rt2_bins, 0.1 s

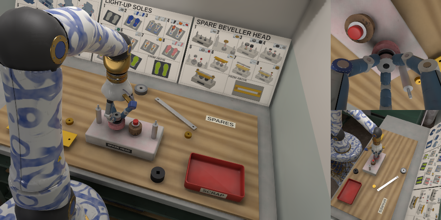R 427 -3 116, 0 0 -100, -35 94 0, 22, tips 0 -19 145, 17 10 145, -17 9 145. Base. Camera -146 -237 721, 73 10 -67, 25 -96 13

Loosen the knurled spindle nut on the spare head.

0 128 128 128 128 128 172 242 128 128 128 128 128 128 128 128 128 128 128 128
